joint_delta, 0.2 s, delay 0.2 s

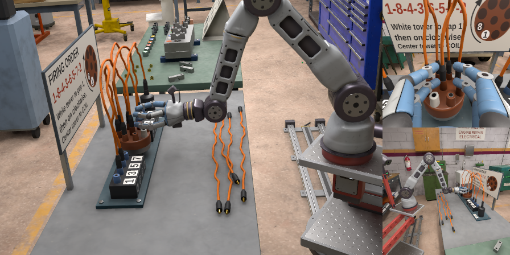R joints 59 34 128 -1 -68 89, 657 -578 150, 52 -85 -7, -85 -52 1, 26, tips 18 -21 147, 18 21 146, -18 21 146, -18 -21 146. Torso joints 307. Base. Camera 1684 407 773, -72 -54 -43, -57 82 -8

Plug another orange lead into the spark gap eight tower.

R568381557498700336498t500501500i500499500m500500500r500501500 B500500500
